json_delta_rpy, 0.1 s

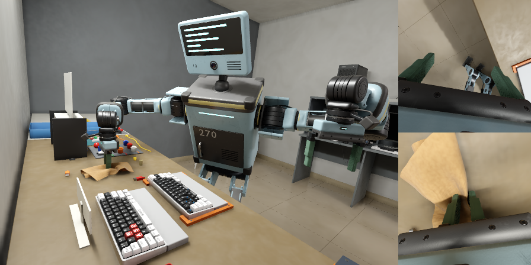R 435 -383 21, 0 0 -100, -49 -87 0, 18. L 401 431 208, 1 0 -100, 34 -94 0, 110. Base. Camera 1053 303 375, -90 -39 -20, -41 91 9

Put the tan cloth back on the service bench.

{"right": {"grip": 0.46}}
